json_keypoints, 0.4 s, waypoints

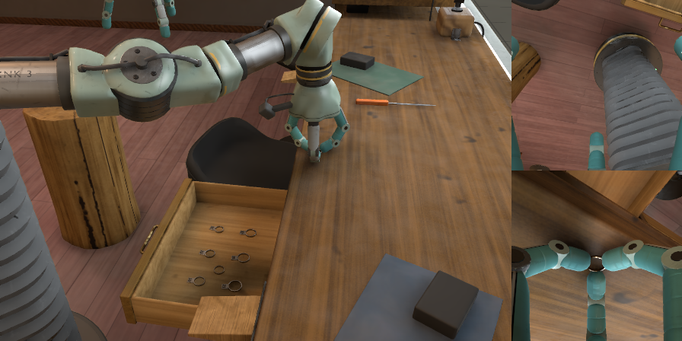R 683 -379 210, 8 -2 -100, 70 72 5, 14, tips 0 -15 131, 13 7 131, -14 7 132. L 531 -19 400, 0 0 -100, 0 -100 0, 142, tips 0 82 147, 71 -41 147, -71 -41 147. Camera 190 -926 670, 45 69 -56, 83 -56 -2
{"right": {"points": [672.7, -376.7, 329.3, 670.9, -391.1, 209.0, 694.6, -366.7, 210.5], "thumb": [0.0, -15.3, 131.2], "index": [12.7, 6.9, 131.4], "middle": [-13.5, 7.3, 132.2]}, "left": {"points": [530.7, -19.0, 519.7, 530.6, -99.9, 399.6, 530.4, 62.2, 399.9], "thumb": [0.0, 82.0, 146.6], "index": [71.1, -41.1, 146.5], "middle": [-71.1, -41.0, 146.5]}}

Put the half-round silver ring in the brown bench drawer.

{"right": {"points": [672.5, -377.1, 343.3, 675.5, -386.7, 223.3, 689.4, -372.4, 224.2], "thumb": [0.0, -13.5, 130.4], "index": [9.0, 5.4, 129.6], "middle": [-9.1, 4.9, 129.3]}, "left": {"points": [530.9, -19.0, 519.4, 530.8, -99.9, 399.3, 530.6, 62.2, 399.5]}}
